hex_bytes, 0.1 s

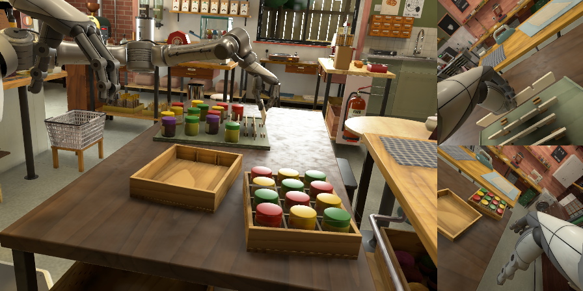R -212 111 563, 0 100 0, 98 0 -20, 104, tips 9 -10 133, 25 112 135, 6 113 135, -11 113 131. L 168 263 1228, 1 100 0, -100 1 8, 0, tips 17 -44 134, 25 -59 135, 7 -58 135, -11 -45 62. Base. Camera 365, 2 32 95, 100 -6 0

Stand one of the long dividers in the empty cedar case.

8008008008008008000008008008008008008008008008008008008009098557F4800800800FFF8008008008008008008008008008007F67F4800800800
